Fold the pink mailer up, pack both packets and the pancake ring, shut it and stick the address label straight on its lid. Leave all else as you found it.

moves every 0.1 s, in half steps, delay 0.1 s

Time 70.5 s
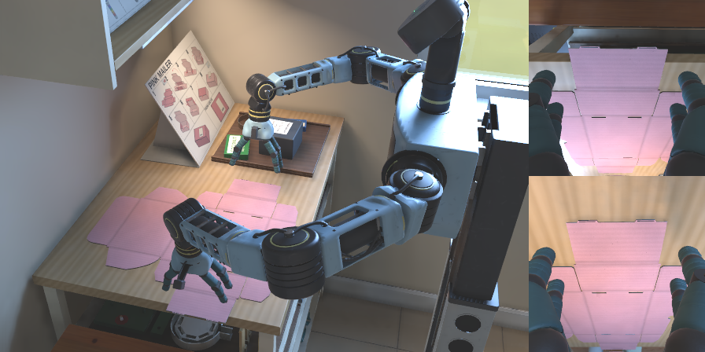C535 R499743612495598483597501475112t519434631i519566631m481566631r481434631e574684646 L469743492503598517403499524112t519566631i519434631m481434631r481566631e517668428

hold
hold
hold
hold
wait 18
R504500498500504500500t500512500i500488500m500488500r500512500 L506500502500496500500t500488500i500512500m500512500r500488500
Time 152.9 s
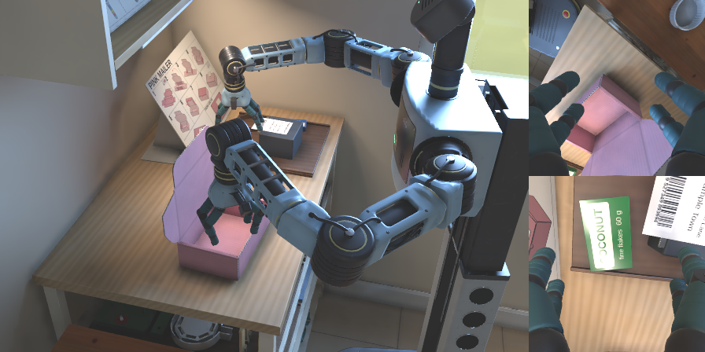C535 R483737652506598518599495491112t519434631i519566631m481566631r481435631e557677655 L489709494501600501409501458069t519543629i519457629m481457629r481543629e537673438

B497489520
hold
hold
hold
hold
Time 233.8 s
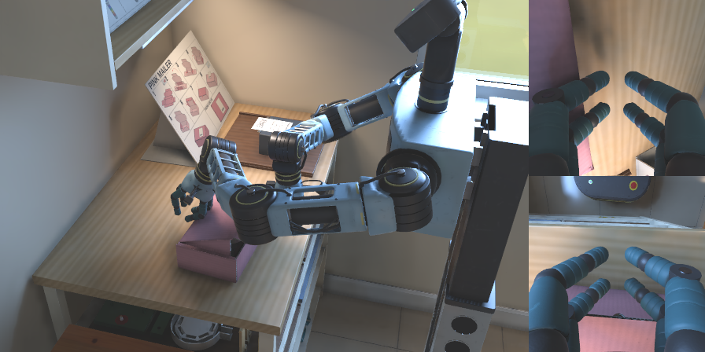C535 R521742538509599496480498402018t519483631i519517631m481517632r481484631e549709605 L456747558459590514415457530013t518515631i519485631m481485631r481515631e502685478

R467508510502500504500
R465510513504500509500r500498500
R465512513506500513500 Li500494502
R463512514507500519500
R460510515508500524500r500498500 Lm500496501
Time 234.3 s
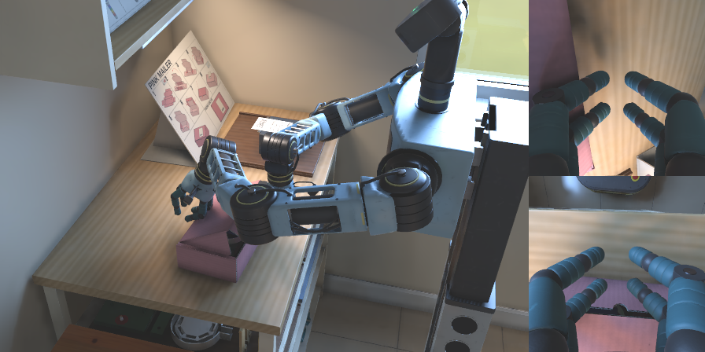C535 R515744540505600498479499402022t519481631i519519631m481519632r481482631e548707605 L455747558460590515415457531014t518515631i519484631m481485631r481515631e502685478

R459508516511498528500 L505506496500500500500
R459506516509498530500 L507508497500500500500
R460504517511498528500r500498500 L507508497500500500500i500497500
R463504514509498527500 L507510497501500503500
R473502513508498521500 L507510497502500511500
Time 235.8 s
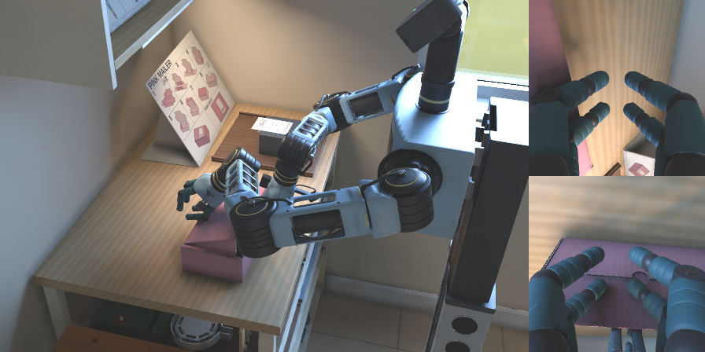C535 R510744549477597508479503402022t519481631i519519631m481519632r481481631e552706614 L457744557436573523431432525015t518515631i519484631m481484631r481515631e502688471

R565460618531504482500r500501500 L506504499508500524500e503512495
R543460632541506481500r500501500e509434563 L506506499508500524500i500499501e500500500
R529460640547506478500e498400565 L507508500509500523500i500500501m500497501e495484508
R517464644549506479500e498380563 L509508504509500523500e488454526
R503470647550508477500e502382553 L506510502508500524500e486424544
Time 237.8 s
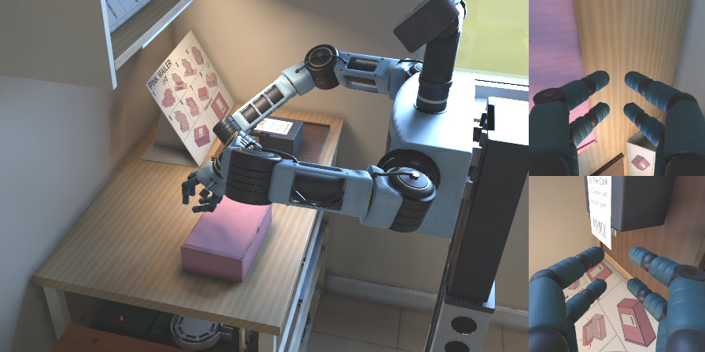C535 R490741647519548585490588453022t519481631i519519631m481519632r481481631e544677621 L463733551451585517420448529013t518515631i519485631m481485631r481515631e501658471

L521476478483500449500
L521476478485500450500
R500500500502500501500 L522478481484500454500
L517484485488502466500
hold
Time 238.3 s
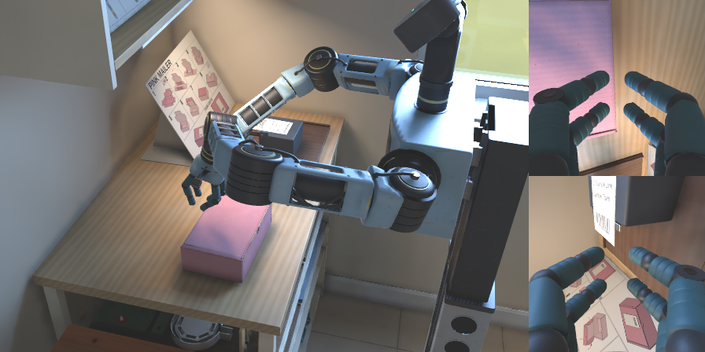C535 R490741648518547586491588454022t519481631i519519631m481519632r481481631e544677620 L467729547481598506408480533013t518515631i519485631m481485631r481515631e501658472

hold
L504498498499500497500
hold
hold
hold
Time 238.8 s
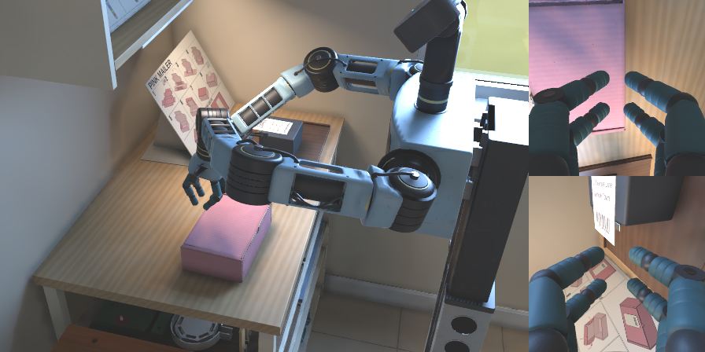C535 R490741648518547587491588454022t519481631i519519631m481519632r481481631e544677620 L468729546487599505407486534013t518515631i519485631m481485631r481515631e501658473

hold
hold
L502500497
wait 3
R506508516t500499500i500501500m500501499r500499500
R509518534
R512526552
R513526561m500501500
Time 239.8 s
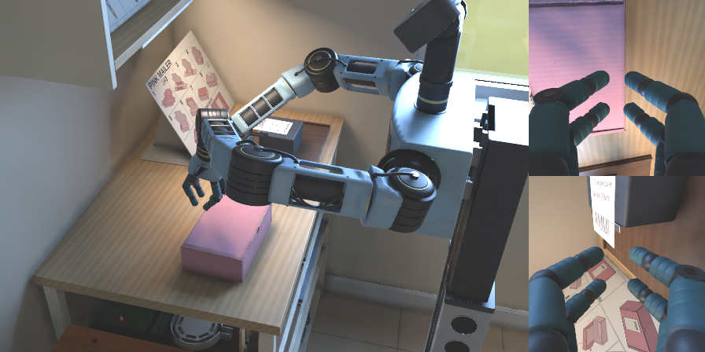C535 R490742651518547586490588454024t519480631i519520631m481519631r481481631e544678621 L468729546487599505407486534013t518515631i519485631m481485631r481515631e501659472

R515520562
R515514557
R514508549
R512502544
R508500529
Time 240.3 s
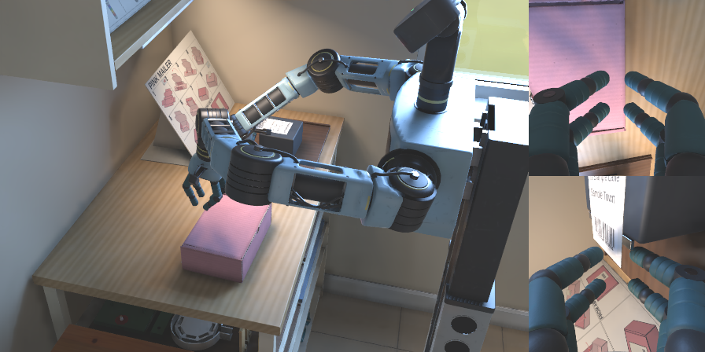C535 R492746663518547586490588454024t519480631i519520631m481520631r481480631e547680624 L468729546487599505407486534013t518515631i519485631m481485631r481515631e501659472

hold
R504498505
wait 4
R502496497
hold
hold
hold
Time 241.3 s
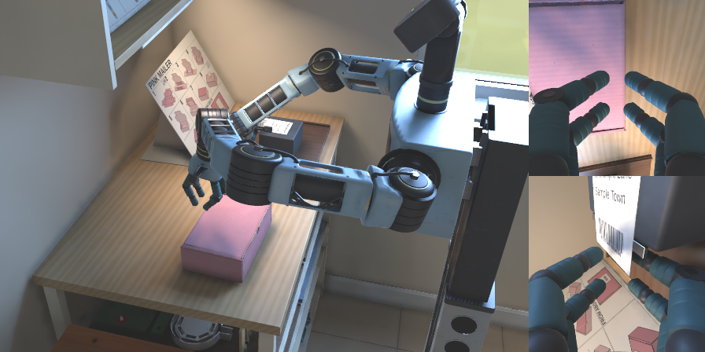C535 R493746666518547587491588454024t519480631i519520631m481520631r481480631e548680626 L468729546487599505407486534013t518515631i519485631m481485631r481515631e501659472

Rt500505500i500494500m500495500r500504500
hold
Rr500504500
Rt500505500i500494500m500495500r500504500
Rt500505500i500494500m500495500r500504500
Rt500505500i500494500r500504500
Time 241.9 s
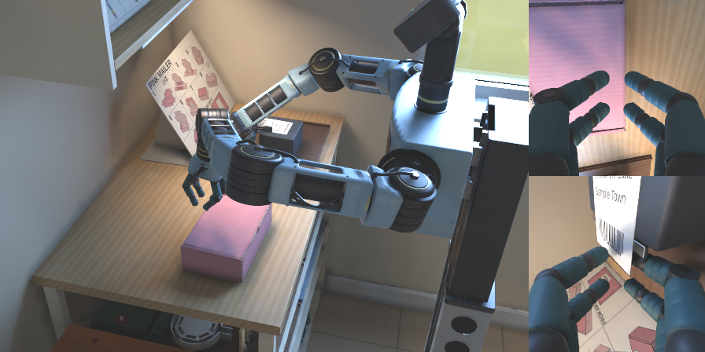C535 R493746666518547587491588454011t519486631i519513631m481514631r481485631e548680626 L468729546487599505407486534013t518515631i519485631m481485631r481515631e501659472

Rt500505500i500494500m500495500r500504500
Rt500505500i500494500m500495500r500504500
Rt500505500r500504500
Rt499500500m500495500r500504500
Ri500499499r500504500
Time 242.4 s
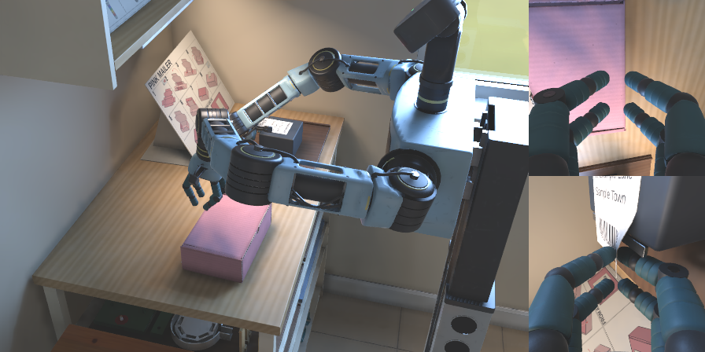C535 R493746666518547587491588454000t519492632i519507632m481507631r481491631e548680626 L468729546487599505407486534013t518515631i519485631m481485631r481515631e501659472

Rr500504500
Rt500506497i500492496m500494497r500506497
Rt500514494i500480490m500483490r500517491
Rt500520489i500471482m500473482r500526483
Rt500521488i500469479m500472480r500528481
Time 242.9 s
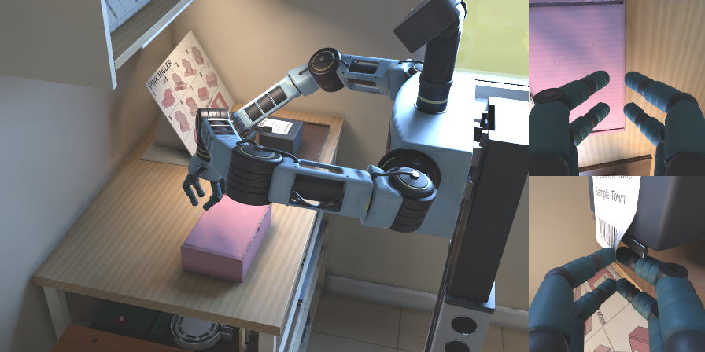C535 R493746666518547587491588454000t518493631i519506631m481505631r481493631e548680626 L468729546487599505407486534013t518515631i519485631m481485631r481515631e501659472

R504494498
R502472497t500519489m500473481r500527482
R504448491499496502500
R509430468496480500500
R514424438489462498500
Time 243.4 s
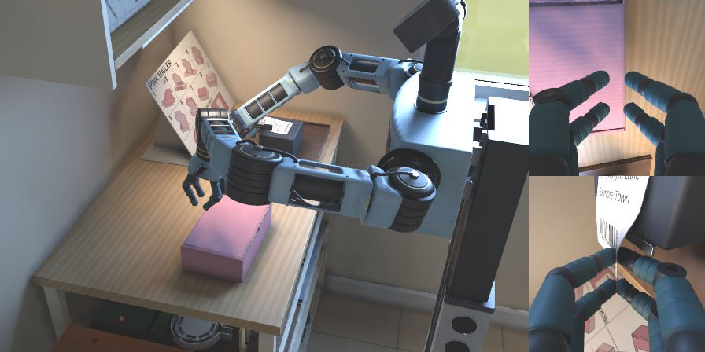C535 R493743665518547587491588454000t518494630i519504631m481504630r481494630e549677627 L468729546487599505407486534013t518515631i519485631m481485631r481515631e500659472

R521434411485444498500
R526444396483432496500
R529456388483428496500e565442547
R526462386483426496500
R523468386484424495500
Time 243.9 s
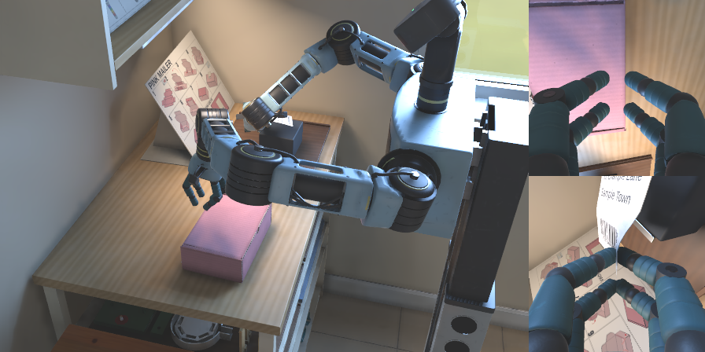C535 R496731648483555582513583446000t518494630i519504631m481504630r481494630e563662640 L468729546487599505407486534013t518515631i519485631m481485631r481515631e501659472

R518474386485424493500
R515480388487422491500
R512484392487422491500
R508488398489424491500
R505492403491428492500e545508522
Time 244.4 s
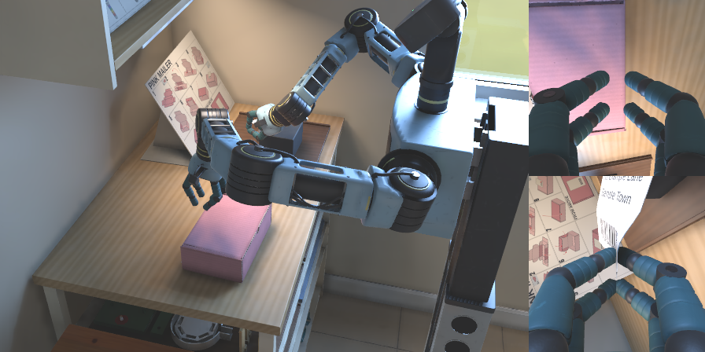C535 R498726626449564558544577453000t518494630i519504631m481504630r481494630e574658645 L468729546487599505407486534013t518515631i519485631m481485631r481515631e501659472

R501494406493428493500e540510519
R499496405494424494500e540518516
R498498404495422497500e541520517 Le500498504
R498498404497420498500e536520514
R496498407497420501500e535526515
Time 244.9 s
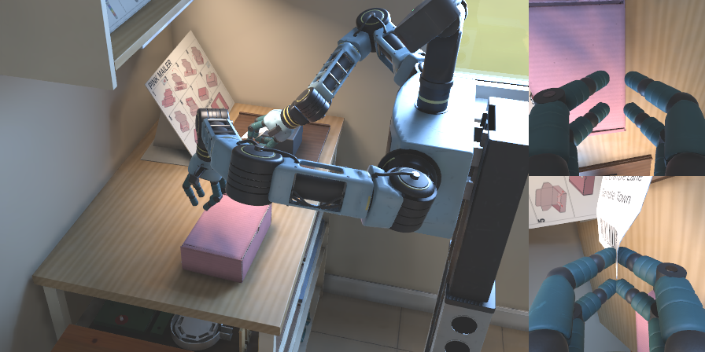C535 R498726607432569525565573478000t518494630i519504631m481504630r481494630e581661649 L468729546487599505407486534013t518515631i519485631m481485631r481515631e501658473

R493498407498420503500
R492498412496422507500
R493500415495424508500e514520504
R493500415491424511500e506512502
R496502414486424515500e495502497
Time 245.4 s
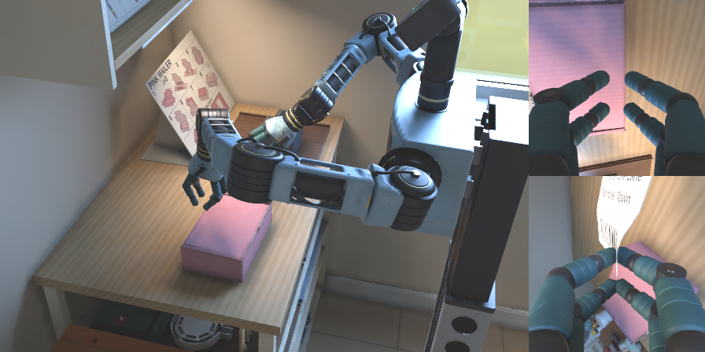C535 R496726588428568486567574512000t518494630i519504631m481504630r481494630e584665650 L468729546487599505407486534013t518515631i519485631m481485631r481515631e501658473

R497504412479424518500e481492493
R501508413474426519500e464482486
R503510414468428520500t501519490i499470479
R506510416464432520500
R508512417459434519500
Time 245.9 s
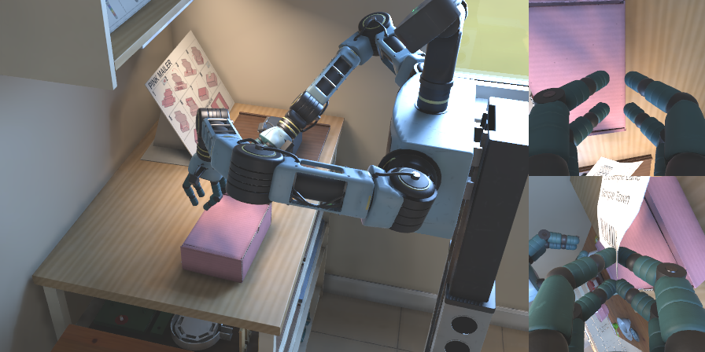C535 R496728570439554442547583529000t519494630i519504631m481504630r481494630e578662648 L468729546487599505407486534013t518515631i519485631m481485631r481515631e501658473

R509514420458436518500i499470479
R509514423458440518500i499470479
R510514433463446517500i499470479
R510508452474462512500i499470479
Ri499470479
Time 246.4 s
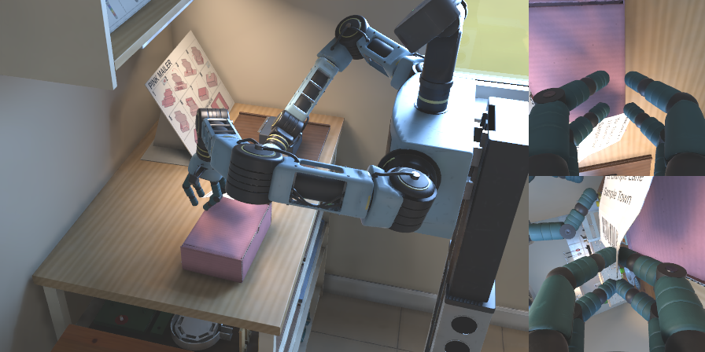C535 R497730555464529411527594520000t519494630i519504631m481504630r481494630e562665640 L468729546487599505407486534013t518515631i519485631m481485631r481515631e501658473

R506500487
R503500495
hold
hold
hold
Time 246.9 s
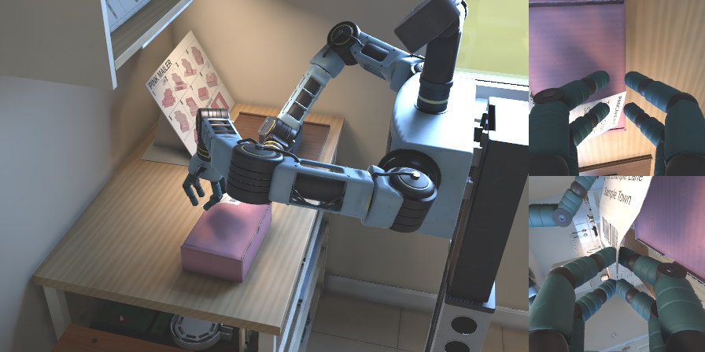C535 R498730553469524408524596517000t519494630i519504631m481504630r481494630e560666639 L468729546487599505407486534013t518515631i519485631m481485631r481515631e501658473

hold
R501500498
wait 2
R502502504500488500500 L504508509500498500500
R505508508500476500500 L505518525
R505516508500476500500 L507530540500496500500
R504522505500480500500 L509540553500494500500
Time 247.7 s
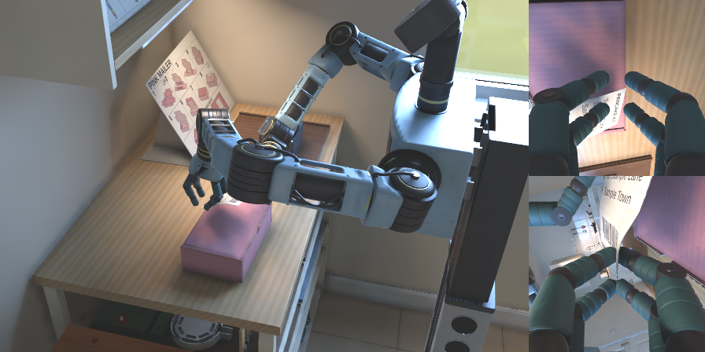C535 R498731553474524407523596518000t519494630i519504631m481504630r481494630e559666637 L469730548487599504407486533013t518515631i519485631m481485631r481515631e501659474

R503528502 L510546554500494500500
R504528500 L510548547502494501500
R503520499 L508548531
L506546516
R501504498 L502540504
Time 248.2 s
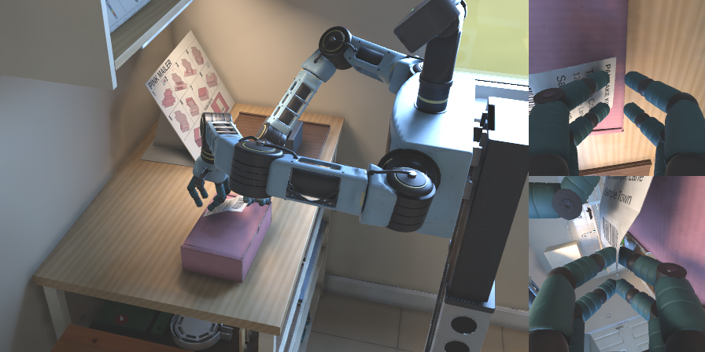C535 R499736554482524404521596520000t519494630i519504631m481504630r481494630e555668634 L470739557487599504405487530013t518515631i519485631m481485631r481515631e501664485

L503536499
L501528498
L501520498
L501514498i500499500
Lm500499501
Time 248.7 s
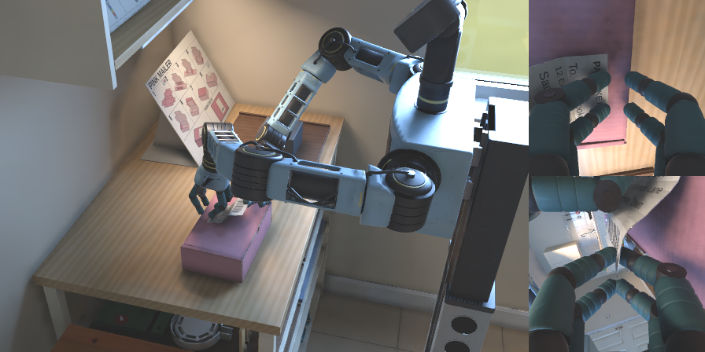C535 R499736554482524405521596520000t519494630i519505631m481504630r481494630e555668634 L470745558487599504405486529011t518515631i519487630m481486630r481515631e502668486

Li500496501
Li500495502m500496502
Li500494502
L502508497i500493503m500494503
Rt500514493i499476485m500479487r500521487 Li500492503m500493503
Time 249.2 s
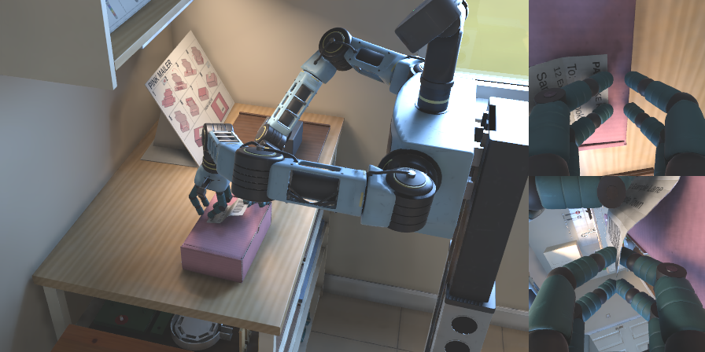C535 R499736554482524405521596520000t519494630i519505631m481504630r481494630e555668634 L470745558487599504405486529010t518515631i519489629m481489629r481515631e502668487

Rt500505498i500491496m500492497r500508497 Li500491503
Rt500499500i500501500m500501500r500499500 Li500491504m500492504
Rt500497500i500503500m500503500r500497500 Li500490504m500491504
Rt500495500i500505500m500505500r500495500 Li500489504m500490504
Rt500490500i500510499m500508500r500493500
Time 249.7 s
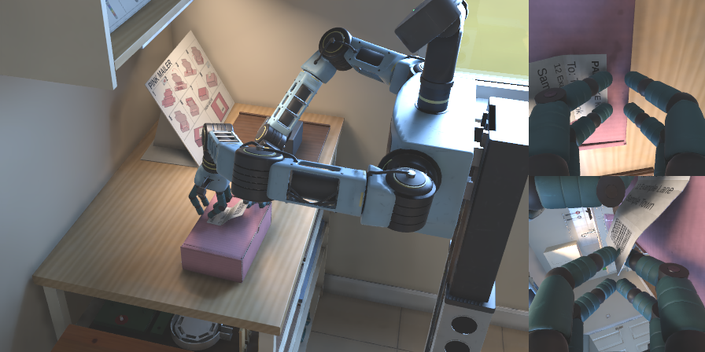C535 R499736554482524405521596520000t519491630i519508631m481507631r481491630e555668634 L470745558487599505405486529011t518515631i519488630m481488630r481515631e501668486

Rt499493500i500511499m500508500 Li500488504m500490503
Ri500510499r500495500 Lm500489503
Ri500507499m500504500 Li500487504
Lm500488503
Ri500501499 Li500487504
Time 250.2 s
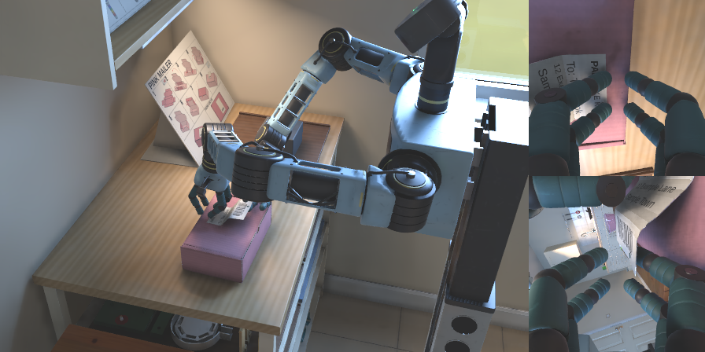C535 R499736554482524404521596520021t518484630i519521631m481516631r481484631e555668634 L470745558486599505405486529011t518515631i519487631m481487631r481515631e502668487

Ri500499499 Li500486503m500488503
R504500500i500497499 Lm500488503
R515500495503506499500t500500501i500497500 Li500485503m500488503
R531500489506512499500i500496500 Lm500488503
R543498485508518498500i500496500 Li500486504m500488503
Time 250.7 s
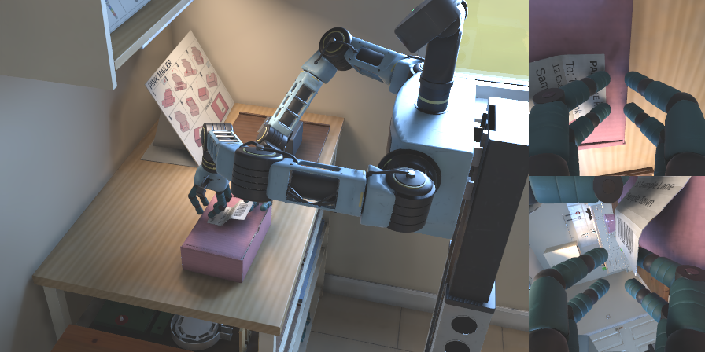C535 R500736553481524405522596520019t518484631i519519630m481516631r481484631e555668634 L469745558486599505405486529013t518515631i519486631m481486631r481515631e502668487

R549498484509520496500 Lm500488503
R546498499510528495500i500498500
R539500518512534493500 Lm500489503
R531500534513540491500i500500501
R525498542513542491500
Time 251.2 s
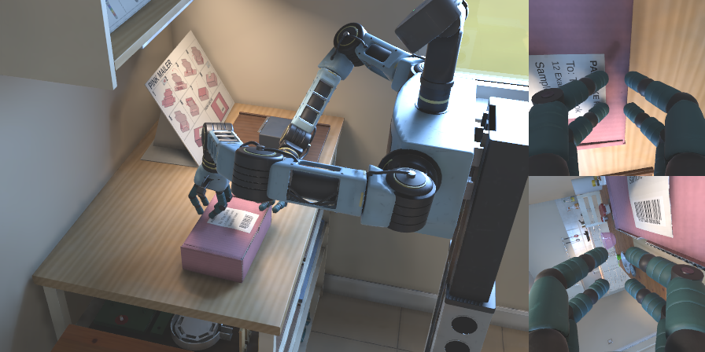C535 R507737554465531412528593522015t518484631i519516631m481516631r481484631e565668642 L470745558486599504405486529014t518515631i519484631m481484631r481515631e502668487

R516498546515542491500 Lm500490503
R502500549518542490500
R475504550525536490500
R446508551531528489500 L505510496i500488503
R421510549535522489500 L506494494m500491503
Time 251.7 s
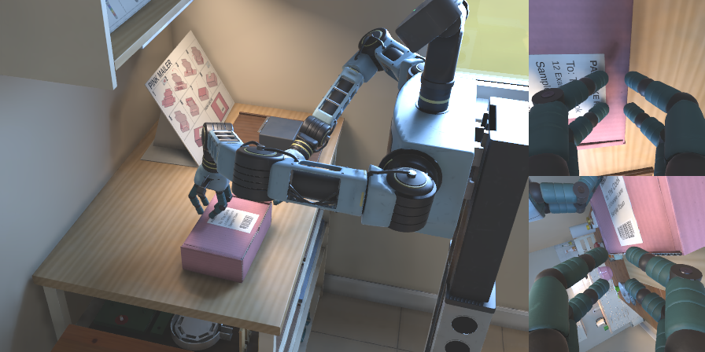C535 R507737564445544429540589524016t518484631i519516631m481516631r481484631e584675650 L470745558486599504405486529014t518515631i519484631m481484631r481515631e502668487

R408510548539520492500e448482485 L513480494i500489503
R409514542536518492500e437484479 L540474485m500492502
R421518535533516493500 L570474476i500497501m500499500
R445522522 L597480467i500507498m500506498
R472526511514506497500 L605490463i500510497m500508497e497466460
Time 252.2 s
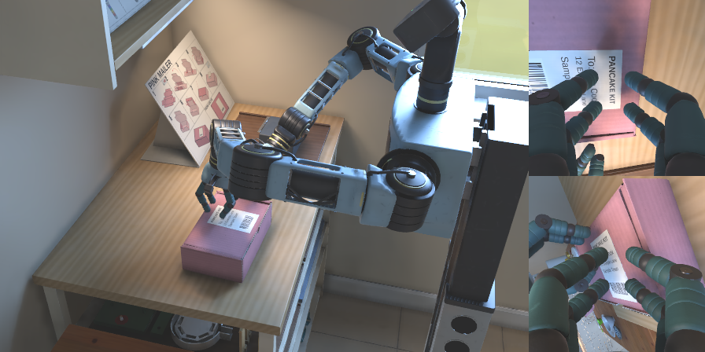C535 R489741573441563450550578538016t518484631i519516631m481516631r481484631e574673646 L478741556486599505406485529023t518515631i519475634m481478633r481515631e501664481

L586510470i500509497m500507498
R497512501 L559528478
L534536488
L514532493
Ri500503501 L505522496i500501500
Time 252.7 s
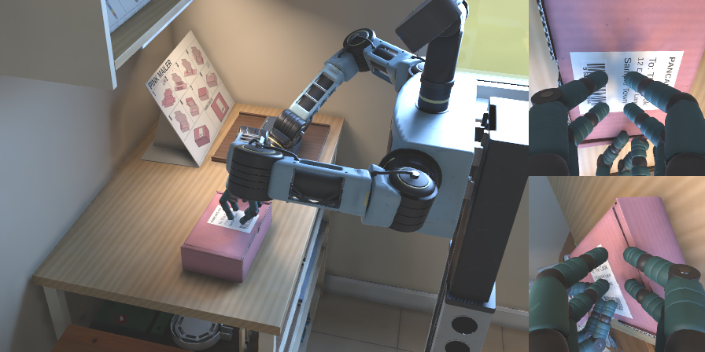C535 R488744574440564452550576540013t518484631i519514631m481515630r481484631e572674645 L490745552486599504405485529015t518515631i519484631m481485631r481515631e500662478

Rm500501501
Ri500504501
L498508499
Ri500505501
Rm500502501 Lm500497501
Ri500506501 L498508499498500499500i500498502
R499504497 L497508493494500487500m500496501
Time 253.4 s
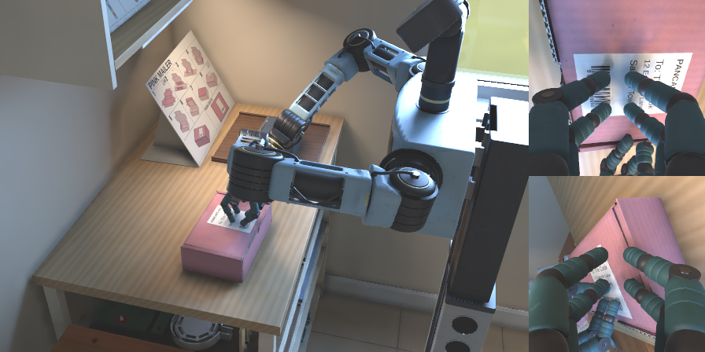C535 R488744574440564452550576540014t518484631i519514630m481515631r481484631e572674645 L490746552487599504405486529012t518515631i519486630m481487630r481515631e500663479

R499506497i500506502 L493508488491500473500i500497502
Ri500507502m500502501 L484508488490500467500m500496502
Rm500503501 L473506490492500469500i500496502m500496502
L456506498495500478500
Ri500508503m500504501 L441506507t501503501m500499500r500502501
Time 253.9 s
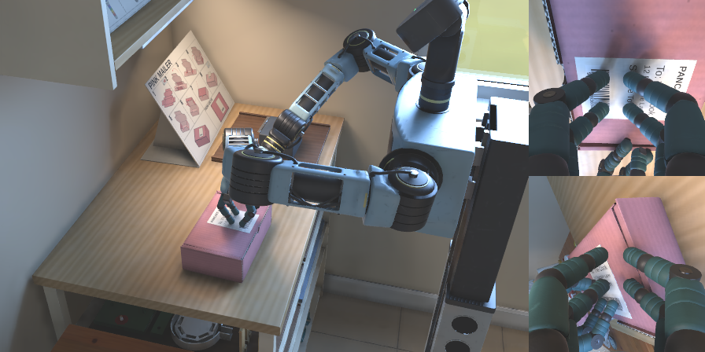C535 R488744574440564452550576540013t518484631i519514630m481515631r481484631e572674645 L489746551502600499404502530012t518513630i519485632m481484632r481513630e500666480

Ri500509503 L435506513t501505502i500500499m500502499
L436504518500500500500t501506502i500501499r500505502
Ri500510503m500505501 L443502525504500512500t500508503r500506503
L455502533508500524500i500501499r500507503
Ri500511503 L467502536510500533500t500509503r500508503
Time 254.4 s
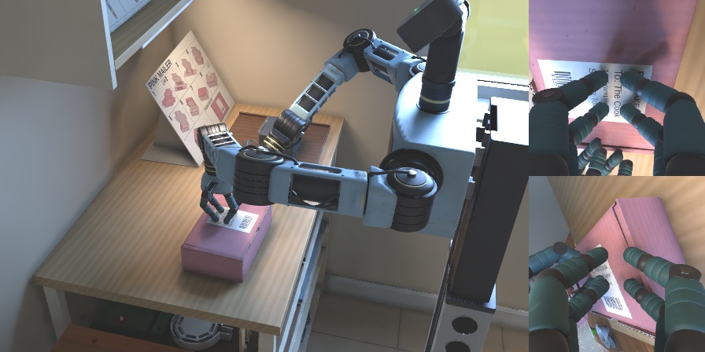C535 R488744574440564452550576540014t518484631i519514630m481515631r481484631e572674645 L477746554505600499405505529011t519512630i519484631m481484631r481512630e502670487

L481506533511502535500t500508503
L507506519509502527500t500506501
Ri500511503 L532508502t499500500r500499500
Ri500512503m500505501 L554510487503500507500t500496499i500500501r500497499
L567508481i500497502
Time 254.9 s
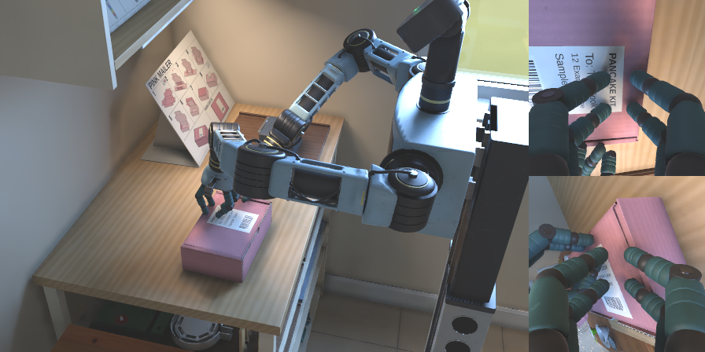C535 R488744574440564452550576540014t518484631i519514630m481516631r481484631e572674645 L476746559487599504406486530015t518519632i519489629m481489629r481518632e501666486

L572508477t500497499i500495503m500494503
L573506475i500493503m500493503
Ri500513503 L567506477i500491503m500492503e499482480
L562506478i500490504m500491504e500482486
L543500485m500490504
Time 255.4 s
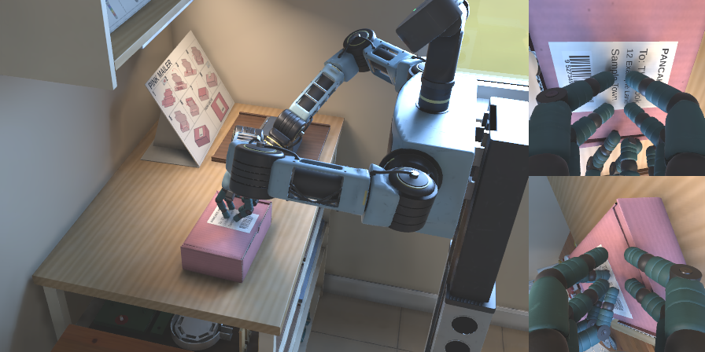C535 R488744574440564452550576540014t518484631i519515631m481516631r481484631e572674645 L488746555486599504406485530010t518515631i519490630m481489630r481516631e501663482

Ri500513503 L525492490i500490504
Li500490503m500491503
Ri500514503 Lm500492502
Rm500504500 Lm500495501
Li500498500m500498500
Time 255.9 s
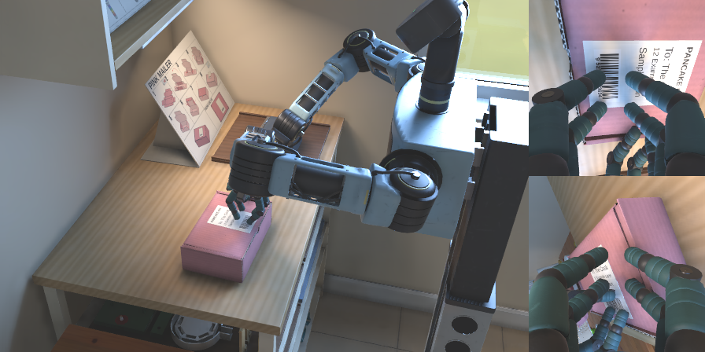C535 R488744574440565452550576540014t518484631i519515631m481516631r481484631e572674645 L493745554486599504406486530019t518515631i519481633m481481633r481516631e501661481

Li500500499m500500499
Ri500515504m500504501 L499500497i500502499m500501499
Li500505498m500504498
Lm500505499
R501508498 Li500504499m500504499
L497500498
Ri500515503m500503501
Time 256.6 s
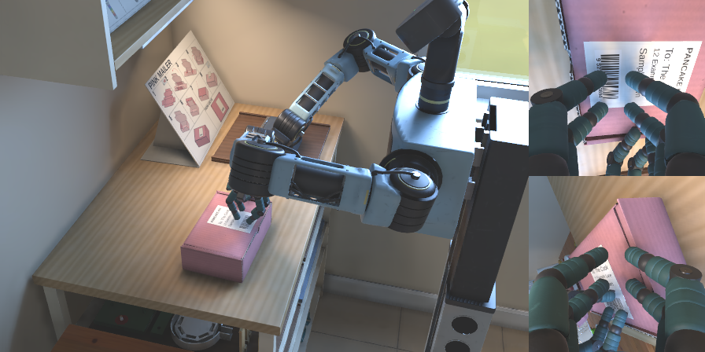C535 R488743574440564452550576540015t518484631i519515631m481517631r481484631e572674645 L493745554487599504406486530015t518515631i519484631m481484632r481516631e501661481

Ri500516503
hold
hold
R503488507498500503500t500488500i500530502m500516501r500488501 L499478497t500512500i500488500m500489500r500511500
R506464516t500476499i500545497m500531499r500476500 L498456492t500523500i500477500m500477500r500523500
R517436532495504504500t500475499i500552493m500538497r500475500 L486434470t500525500i500474500m500474500r500526500
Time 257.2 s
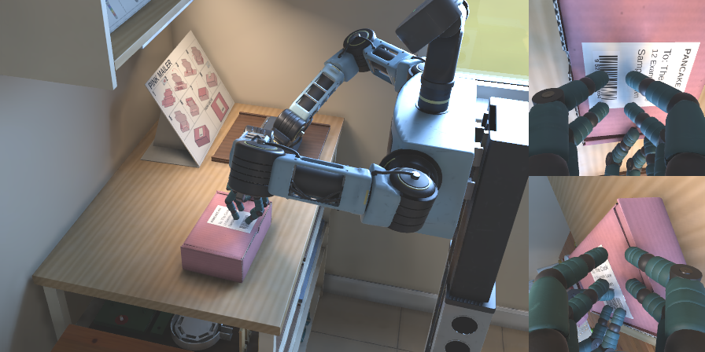C535 R488742574440564452550577540026t518479632i519520631m481522631r481479631e573673646 L493744553486599504406486530025t518521631i519480631m481480632r481520632e501660480

R527414546495506504500i500538494m500534496 L473424445
R538398555497510505500i500501499m500525495 L461420420m500490499
R543394559498514503500i500485503m500500501r500496500 L454424404
R541408550499512502500i500482503m500489502 L448426396
R533428540500510500500i500489502m500486503 L445430393t500501500
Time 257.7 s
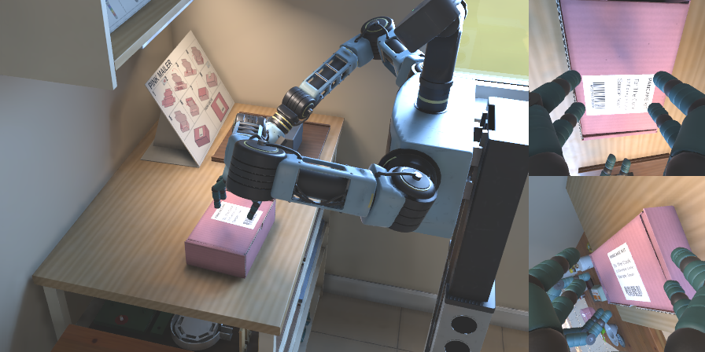C535 R493725585435561455550579535078t518457631i519551630m481556629r481458631e590665651 L486729541486599505406485530068t518542631i519458631m481457631r481542631e502653463

R522454526i500494501 L443430392
Rm500495501 L445434396
L455442412e526484429
L464454430
L480472454
